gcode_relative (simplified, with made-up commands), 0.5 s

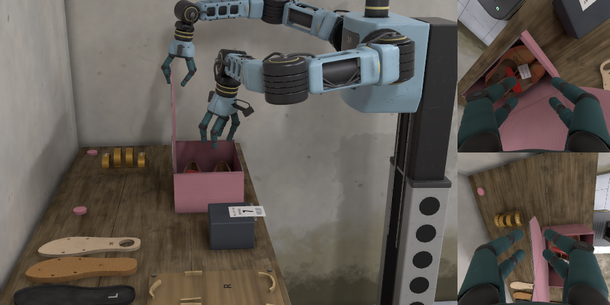R 607 -308 310, 17 -5 -98, -98 8 -18, 30, tips 19 -23 131, 19 23 131, -19 22 131, -19 -23 131. L 474 23 215, 18 -15 -97, 59 81 -1, 52, tips 18 34 132, 19 -34 131, -19 -34 131, -19 34 131. Base. Camera 458 1461 677, -1 -94 -33, -100 1 0

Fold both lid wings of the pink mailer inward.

T1 G91 G1 X-0.4 Y0.7 Z0.3 A0.0 B0.0 C0.0 S30.8
T2 G91 G1 X51.6 Y91.1 Z53.2 A-5.6 B-14.5 C-22.2 S51.6
